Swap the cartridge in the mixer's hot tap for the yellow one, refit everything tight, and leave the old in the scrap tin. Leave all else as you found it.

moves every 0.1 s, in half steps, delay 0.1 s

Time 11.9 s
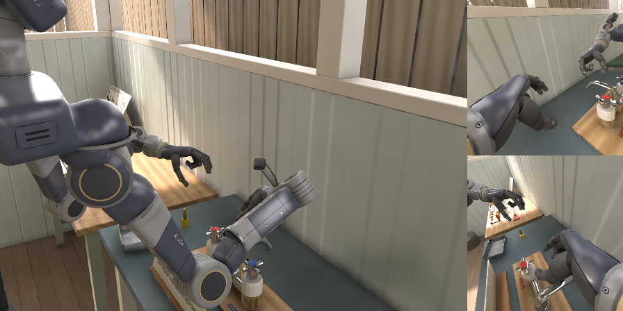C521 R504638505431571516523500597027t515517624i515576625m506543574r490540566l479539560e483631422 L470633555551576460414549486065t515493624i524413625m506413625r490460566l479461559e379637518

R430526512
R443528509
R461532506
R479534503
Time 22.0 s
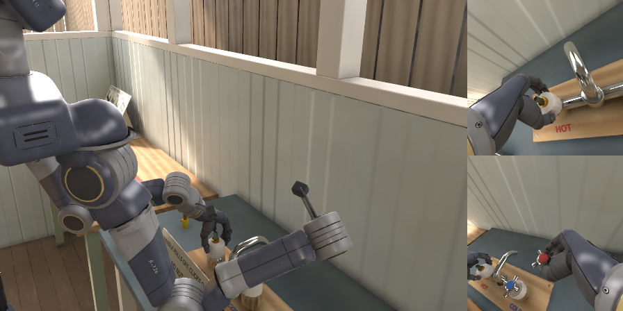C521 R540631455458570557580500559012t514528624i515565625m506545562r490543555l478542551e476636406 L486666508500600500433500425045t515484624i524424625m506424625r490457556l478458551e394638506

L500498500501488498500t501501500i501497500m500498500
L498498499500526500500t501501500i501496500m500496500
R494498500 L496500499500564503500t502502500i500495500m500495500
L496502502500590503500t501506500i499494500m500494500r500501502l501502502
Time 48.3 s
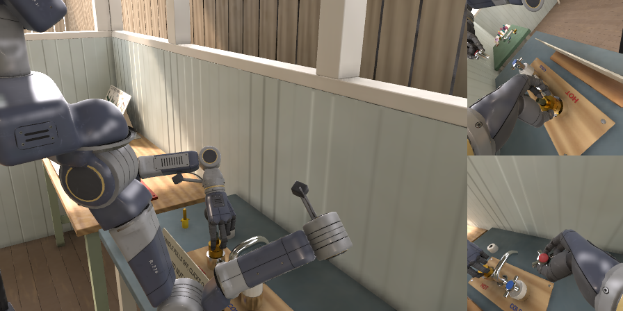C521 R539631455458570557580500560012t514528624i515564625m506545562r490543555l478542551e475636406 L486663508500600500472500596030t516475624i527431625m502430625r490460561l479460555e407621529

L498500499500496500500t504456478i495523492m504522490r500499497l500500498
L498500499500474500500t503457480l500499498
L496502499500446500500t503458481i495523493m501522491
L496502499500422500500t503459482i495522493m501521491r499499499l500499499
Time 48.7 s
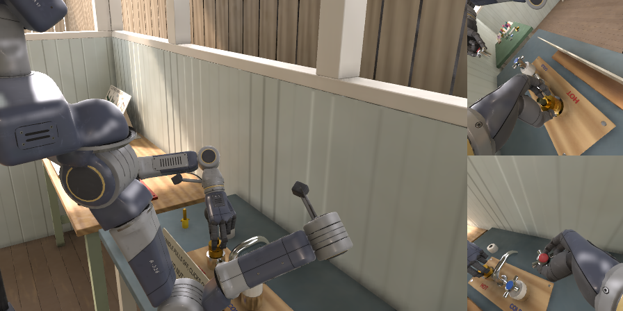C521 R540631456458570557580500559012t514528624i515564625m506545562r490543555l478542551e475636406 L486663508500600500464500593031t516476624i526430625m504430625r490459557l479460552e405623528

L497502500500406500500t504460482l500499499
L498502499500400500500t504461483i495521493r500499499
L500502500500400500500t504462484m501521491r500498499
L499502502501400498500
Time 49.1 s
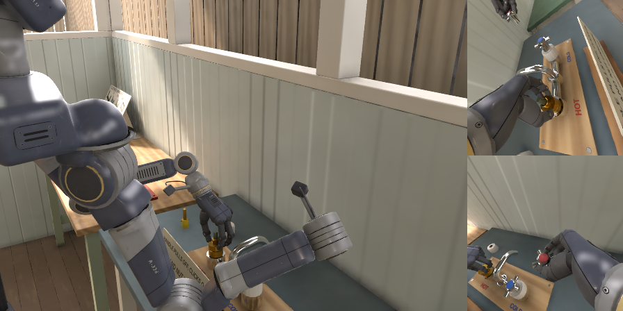C521 R539631455458570557580500559012t514528624i515564625m506545562r490543555l478542551e475636406 L486663508499600500414499552031t515476624i526430625m504429625r490458556l478459551e392633520

L499502502501400498500m502520492
L499502502500398500500
L499502502500398500500
L499502502500400500500
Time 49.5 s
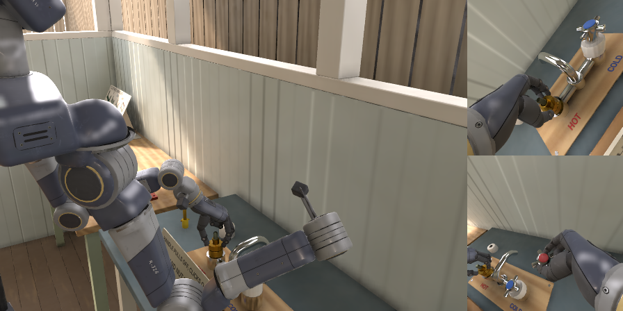C521 R540631455458570557580500559012t514528624i515564625m506545562r490543555l478542551e475636406 L486663508500600500402499479031t514476624i526430625m506429625r490457556l478458551e388639509

L497502503501402498500t504470490i496516496m500515495e552484494
L496500502501420498500t501489498i498505499m500505499
L496500502502448501500t500501500i500499500m500499500
L496500502502488501500t500501500i500498500m500498500
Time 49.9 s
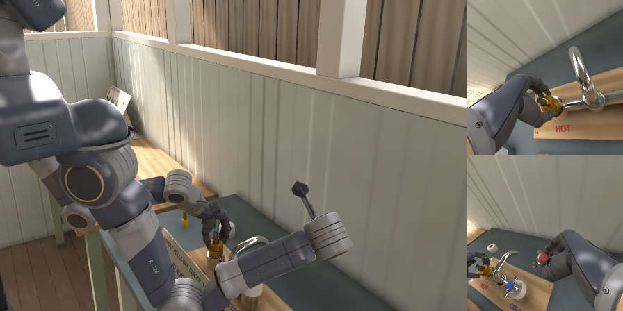C521 R540631455458570557580500559012t514528624i515564625m506545562r490543555l478542551e475636406 L487663508501600500438500421033t514477624i526430625m506429625r490457556l478458551e397636507

L496500502500526500500t500502500i500497500m500497500
L496500502499564502500t501503499i500496500m500496500
L497498500500590500500t501508499i499492500m500492500r500502504l500501504
L498498499498600499500t501506500i498496500m500495500r500501504l500501503
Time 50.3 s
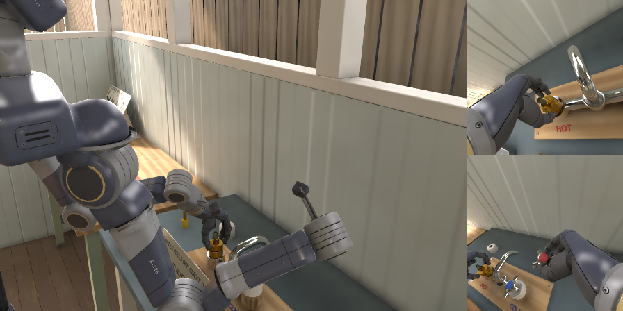C521 R540631455458570557580500559012t514528624i515564625m506545562r490543555l478542551e475636406 L486663508499600500427499432040t514481624i526426625m506425626r490457556l478458551e394637507

L497498500498602499500t501502501i498499500m500499500r500502507l501502506
L497498500501602498500t500498501m500502500r500500504l500501503
L500498500501602498500r500499503l500500503e512480554
L499498502498602499500r500500502l500500502
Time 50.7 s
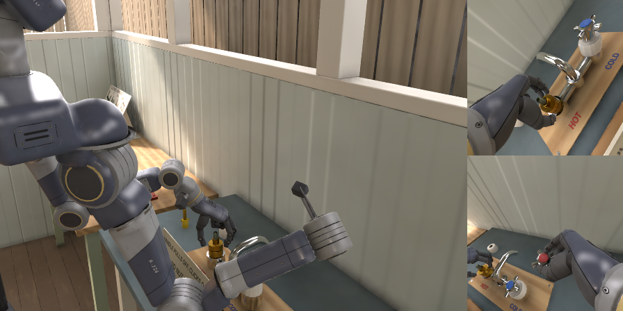C521 R540631455458570557580500559012t514528624i515564625m506545562r490543555l478542551e475636406 L486663508499600501400499502048t515485625i524423625m506422626r490459563l478461557e388638512

L496498502497602500500l501501502
L496498499499604502500l501500501
L498496499500604500500r500501501l501500501
L498496499498602499500r500501501l500500501
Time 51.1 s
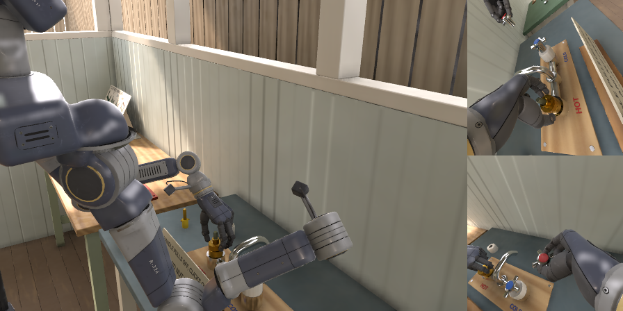C521 R540631456458570557580500559012t514528624i515564625m506545562r490543555l478542551e475636406 L486663508499600501431499572046t515484625i524423625m506422626r490459564l479461559e396629525

L498498499499602502500r500501501
L497498500500602500500r500500501
L497496500498598499500t500495500i499504500m500505500
L496498499500578500500i499505500
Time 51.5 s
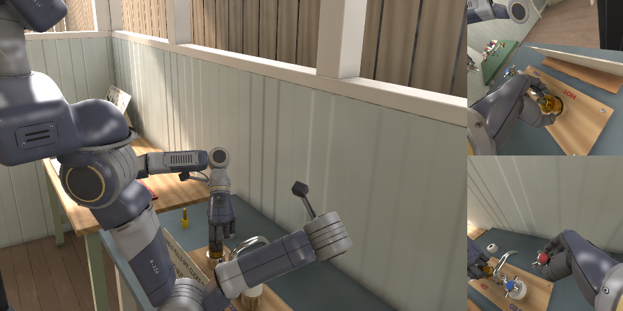C521 R540631455458570557580500559012t514528624i515564625m506545562r490543555l478542551e475636406 L487663508500600501503499600046t515484625i524423625m506422626r490460566l479461560e416614529

L496498499500552500500t500494500i500505500m500505500
L496498502500526500500t500500499i500505500m500505500
Li500505500m500505500
Lt502479495i499509498m500509497r500500499l500500499
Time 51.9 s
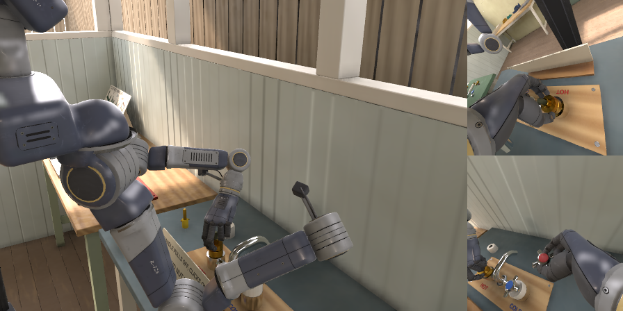C521 R540631455458570557580500559012t514528624i515564625m506545562r490543555l478542551e475636406 L487663508500600500544500590037t515480625i524428626m506428626r490460566l479461560e427604524

L496500502t504459485i498518494m500517492r500500497l501500497
L496500502500496500500t506450477i497524492m499523489
L496500499500474500500t506457482i497521493m499520491r500500497l501499497
L494502500500446500500t507462485i497520494m500519492r500500497l501500497
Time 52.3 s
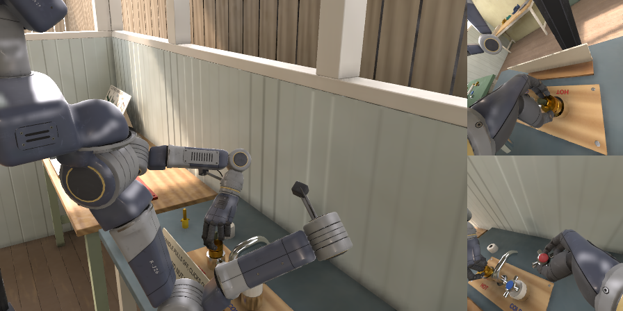C521 R540631455458570557580500559012t514528624i515564625m506545562r490543555l478542551e475636406 L487662508500600500543500590031t513476623i524430625m506430625r490460564l479461557e427604524

L493510502500422500500t506472489i499513496m501514494r500500497l500500498e427560530
L493510502500406500500t505479493i499509498m501510496r500500497l500500498e411570522
L492510501500400500500t504487496i499505499m500506498r500500497l500500498e407574505
L492510501502400501500t503493498i499502500m500504499l500499498
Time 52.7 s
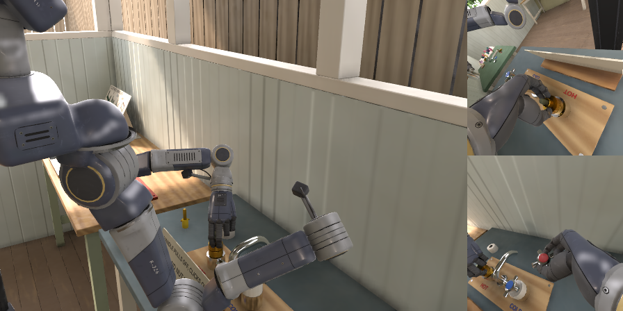C521 R540631455458570557580500559012t514528624i515564625m506545562r490543555l478542551e475636406 L487662508500600500491500600022t513470623i524434624m506432624r490460560l479461554e413616530

L492512501502400501500t503496499i499500500m500502499r500499498l500499498
L493512499500400500500t503499500i500499500m501501499
Rt506537485 L493512499499400502500t503498500m501502499l500499499
L494512498499400502500t503492498i499503500m500505499r499498499
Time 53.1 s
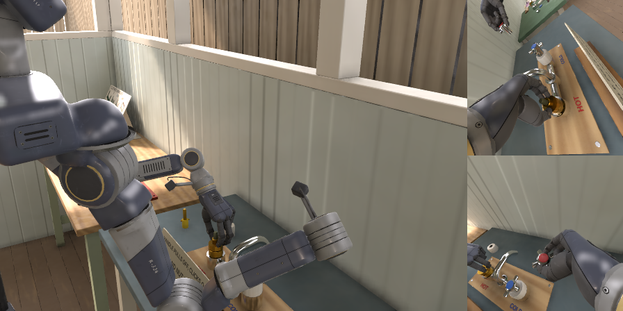C521 R539631455458570557580500560012t514528624i515564625m506545562r490543555l478542551e475636406 L487661508501600501425500566023t513470623i523433624m506432624r491459557l479460552e395630525

L495512496500400500500t504483495i499507499m500510497
L495512496500400500500t504480493i499509498m500511496
L495512496499400502500
L495512496499400502500t505481494i499508498m500510496
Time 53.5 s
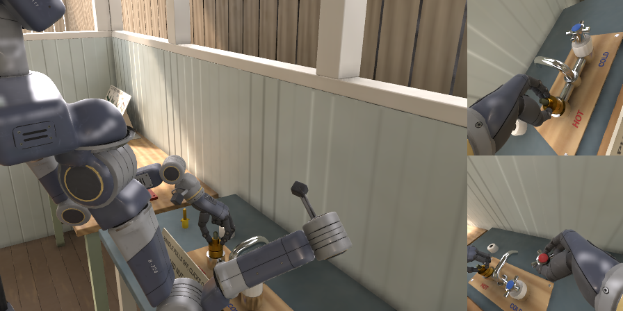C521 R539631455458570557580500560012t515527624i516564625m506545562r490543555l478542551e475636406 L487661508500600501400500497023t512471623i524434624m506432625r490458556l478459551e388637513

L498512496500400500500t505483495i499507498m500509497r500499499
L498512496500404500500t504485495i499506498m500508497
L498512496500422500500t504491498i499502500m500504499r500500502l500500501
L498510496500448500500t504503501i499494501m500496500r500503504l501503503
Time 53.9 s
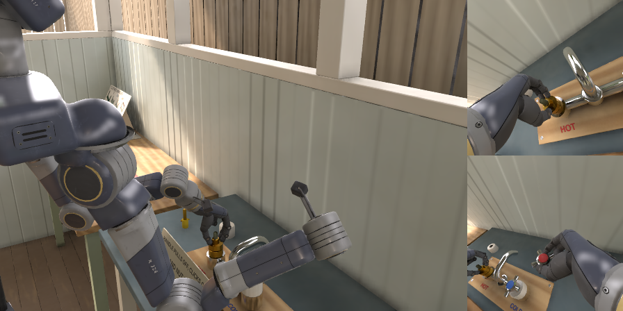C521 R539631455458571557580500559012t515527624i516564625m506545562r490543555l478542551e475636406 L486661508500600500429500430023t512471623i524434624m506432624r490457556l478459551e395637508

L498510499500488500500t504512502i500489502m500491501r500501506l500501504
L498510499500526500500t504514502i501488501m500490501r500501504l500501504e478508510
L496512499499562502500t504515501i501492500
L493512496499590502500t504515501i500498500m500498500r500500502
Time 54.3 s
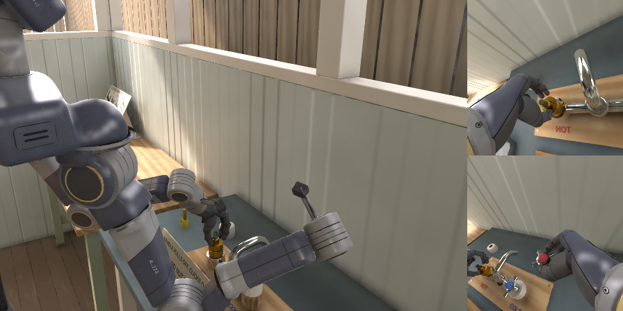C521 R540631455458570557580500559012t515527624i516564625m506545562r490543555l478542551e475636406 L487661508500600501438501422035t513474623i524425626m506424625r490459562l478460556e398636508

L491512495500602500500t502515501r500500502l501500502
L494508498500602497500t501513501r500500502
L497496500500602497500t499499501r500500502
L497496500498604499500t498495500l500500502
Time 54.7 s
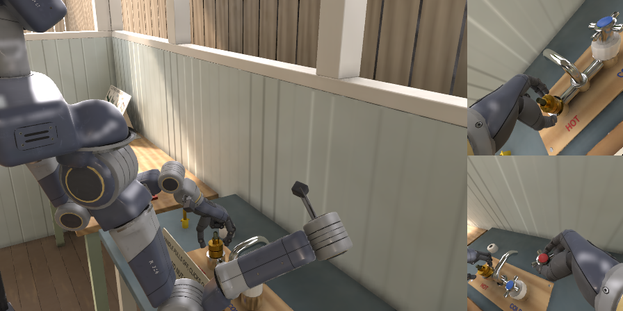C521 R540631455458570557580500559012t515527624i516564625m506545562r490543555l478542551e475636406 L486663508499600500401499483053t517490624i524422626m506422625r490459564l479461558e388638511

L497498500498604499500t498493500r500501501
L499498502498602499500r500501501
L499496502498602499500
L497496500498602499500
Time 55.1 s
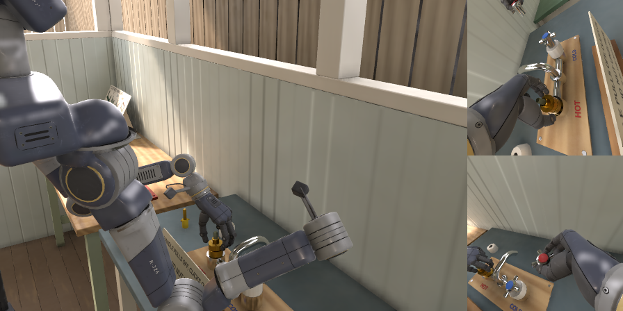C521 R540631455458570557580500559012t515527624i516564625m506545562r490543555l478542551e475636406 L486663508499600501418498558047t515484625i524423626m506422625r490460566l478461560e393632522

L498496499497602500500
L498498499497602500500
L498498499498602499500
L497498500498598499500t500496500i500505500m500504500
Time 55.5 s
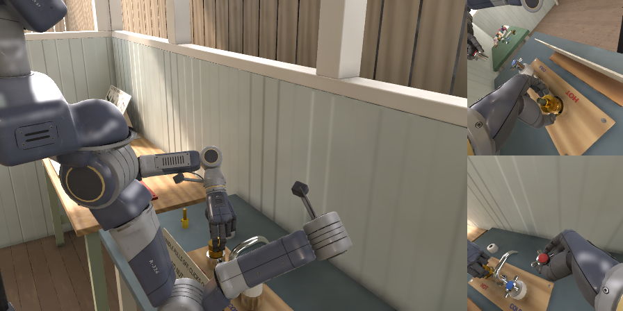C521 R540631456458571557580500559012t515527624i516564625m506545562r490543555l478542551e475636406 L486663508499600500483499599046t515484625i524423626m506422625r490460566l478461560e411618530

L497498500500576500500t500490500i500506500m500511500
L496498499500552500500t500495500i500506500m500505500
Rt504538483 L494498500501528498500t500501500i500506500m500505500
Lt500490498i499505499m500504499r500500499l501500499
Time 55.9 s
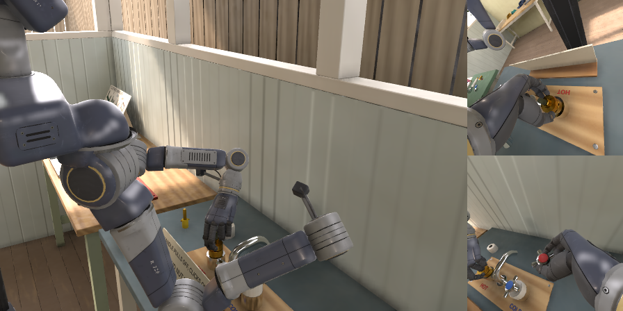C521 R540631455458570557580500559012t515527624i516564625m506545562r490543555l478542551e475636406 L487663508500600500541500591037t515480625i524428626m506428626r490460566l478461560e427605524

L496500502500500500500t501478495i499509498m500509497r500500497l501500497
Lt502469490i498513496m499512495
Lt502471491m499513495r500500497l501500497
Lt501471491i498515496m500515495r500500497
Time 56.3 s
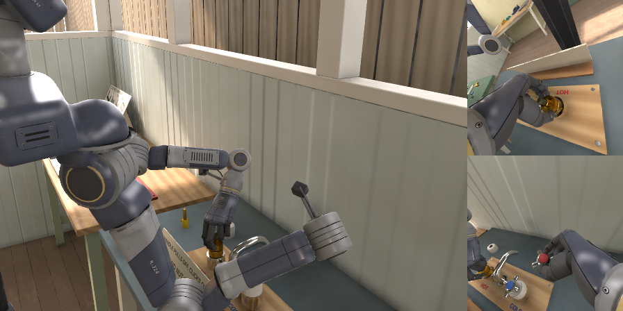C521 R540631455458570557580500559012t514527624i516564625m506545562r490543555l478542551e475636406 L487663508500600500544500590033t516478624i524429626m506429625r490460563l479461557e427604524

Lr500500497l500500498
L496500499r500500497l500500498
hold
L496500499i499515496r500499497l500499498
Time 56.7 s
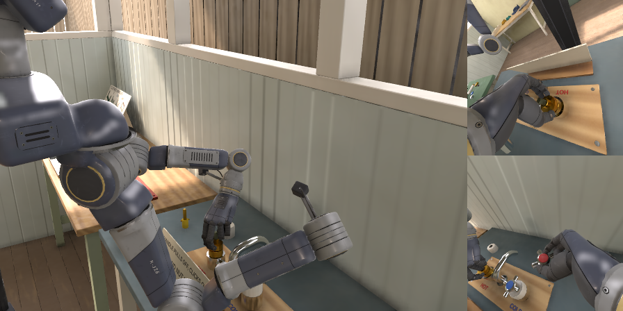C521 R540631455458570557580500559012t514527624i516564625m506545562r490543555l478542551e475636406 L487663508500600500544500590033t516477624i523429625m506429625r490460560l479461554e427604524

hold
hold
L496500499500474500500r499499499l500499498e477514518
L496502499500444500500
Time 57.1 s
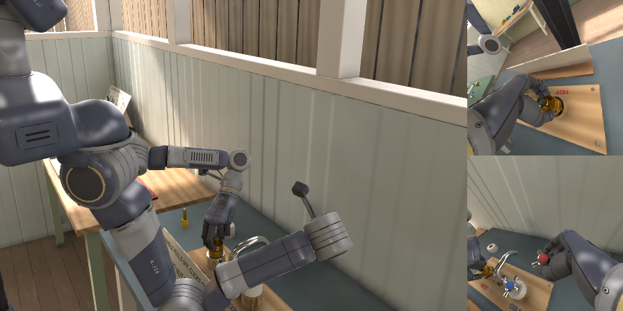C521 R540631455458570557580500559012t514527624i516564625m506545562r490543555l478542551e475636406 L487663508500600500542500591033t515478624i525430625m507429625r490459557l479460553e427604524

L496502499501422498500
L496502499501408498500r500498499l500499499
L497502500500402500500
L497502500500400500500e413564492
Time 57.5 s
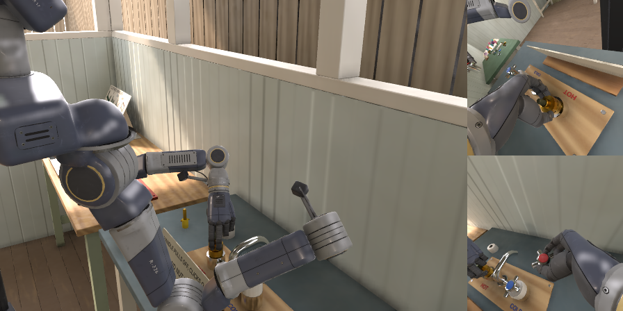C521 R539631456458570557580500560012t514527624i516564625m506545562r490543555l478542551e475636406 L486663508500600501481499598033t513477624i525430625m507429625r490458556l478458551e412616530

L497502500501400498500
L497502500501400498500t505471491i497513497
L497502500500400500500
L497502500500402500500
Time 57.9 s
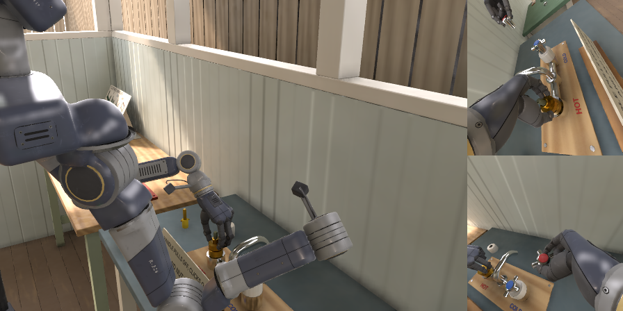C521 R540631455458570557580500559012t514527624i516564625m506545562r490543555l478542551e475636406 L486663508500600500419500558033t514477624i524430625m507429625r490457556l478458551e395630525

L497502500501402498500
L497502500501400498500
L497502500502400501500
L497502500502400501500
